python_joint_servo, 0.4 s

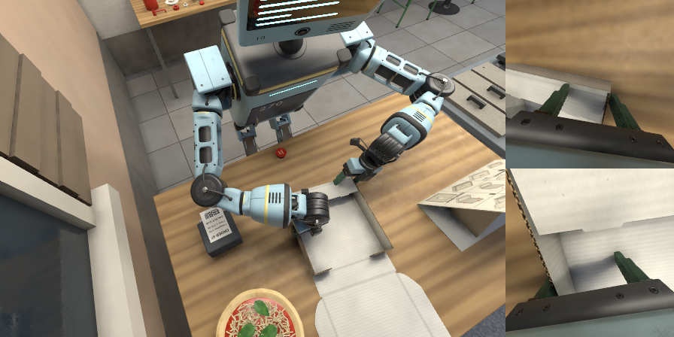R joints 96 24 -78 89 70 -90 63, 530 -96 14, 2 3 -100, 1 100 3, 88. L joints 103 42 -85 114 87 -75 58, 436 113 63, -6 -29 -96, 21 93 -29, 74. Torso joints 385. Base. Camera 690 -329 835, -49 16 -86, 37 93 -4
right.servo_j([1.676, 0.421, -1.360, 1.557, 1.213, -1.576, 1.104])
right.gripper.move(0.088)
left.servo_j([1.806, 0.738, -1.484, 1.993, 1.515, -1.313, 1.008])
left.gripper.move(0.074)
torso.move(0.385)
base.move(0.000, 0.000, 0.000)

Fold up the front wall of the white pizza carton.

right.servo_j([1.673, 0.413, -1.372, 1.548, 1.210, -1.580, 1.098])
left.servo_j([1.801, 0.697, -1.503, 1.946, 1.434, -1.319, 1.171])
left.gripper.move(0.073)
